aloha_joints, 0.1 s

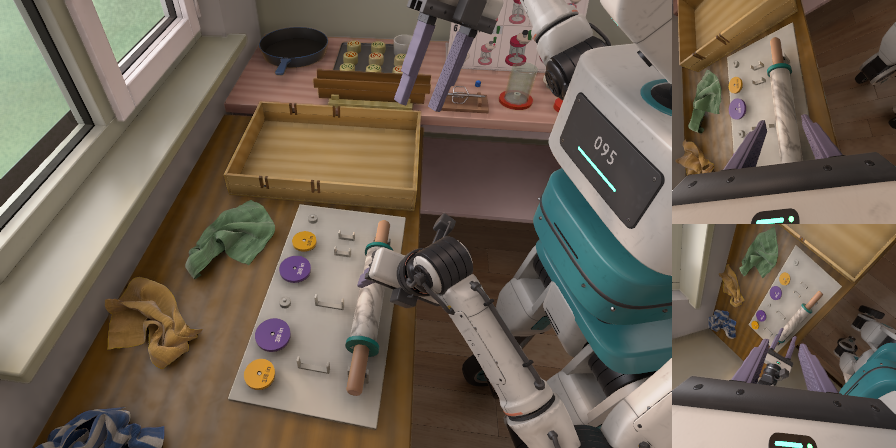R joints 153 54 -108 118 -54 82 143, 369 -163 418, 35 24 -91, -91 -15 -39, 56. L joints 46 21 -50 110 57 -87 131, 447 -27 111, 17 -49 -85, -88 32 -36, 66. Torso joints 389. Base. Camera 582 450 808, -8 -68 -73, -99 14 -3
[0.804, 0.361, -0.871, 1.913, 0.996, -1.520, 2.282, 0.51, 2.676, 0.935, -1.880, 2.064, -0.941, 1.428, 2.487, 0.44, 0.389, 0.000, 0.000, 0.000]

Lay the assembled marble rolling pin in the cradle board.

[0.830, 0.375, -0.840, 1.948, 1.038, -1.568, 2.301, 0.51, 2.676, 0.935, -1.880, 2.064, -0.941, 1.428, 2.487, 0.44, 0.389, 0.000, 0.000, 0.000]
